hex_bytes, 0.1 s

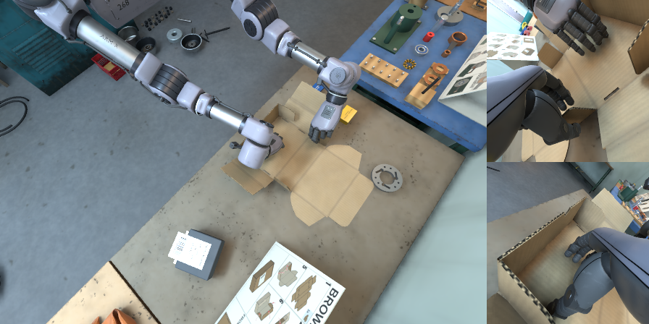R 46 785 343, 2 100 -1, 53 0 85, 80, tips 16 -1 124, 25 94 125, 5 93 125, -15 95 122, -37 90 109. L 246 752 390, 19 97 -16, 65 0 76, 30, tips 15 -24 124, 23 -69 125, 5 -69 125, -11 -40 66, -27 -37 59. Base. Camera 802, -5 93 35, 100 5 0

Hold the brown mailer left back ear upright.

8008008008008008002858008008008008008008007F77F4800800800800800800800800800800800800AE0800800800800800800800800800800800800800800800800800800
